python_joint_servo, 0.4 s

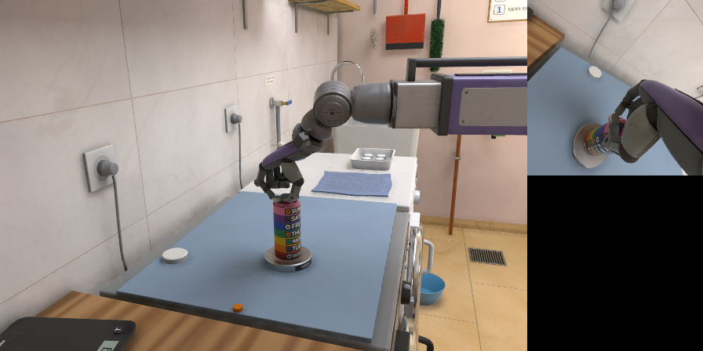R joints -28 91 52 -18 -58 32, 633 267 1009, 0 1 -100, 100 2 0, 0, tips 17 34 104, 18 63 104, 6 34 80, -8 30 73, -18 31 65. Torso joints 699. Base. Camera 162 930 1307, 58 -76 -28, -80 -60 -4
arm.servo_j([-0.481, 1.591, 0.052, -0.311, -1.016, 0.553])
arm.gripper.move(0.000)
arm.move_thumb(0.017, 0.034, 0.104)
arm.move_index(0.018, 0.063, 0.104)
arm.move_middle(0.006, 0.034, 0.080)
arm.move_ring(-0.008, 0.030, 0.073)
arm.move_little(-0.018, 0.031, 0.065)
torso.move(0.699)
base.move(0.000, 0.000, 0.000)

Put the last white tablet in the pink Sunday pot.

arm.servo_j([-0.450, 1.592, 0.040, -0.413, -1.075, 0.724])
arm.move_thumb(0.017, 0.035, 0.104)
arm.move_index(0.018, 0.061, 0.104)
arm.move_ring(-0.008, 0.030, 0.072)
arm.move_little(-0.017, 0.032, 0.066)
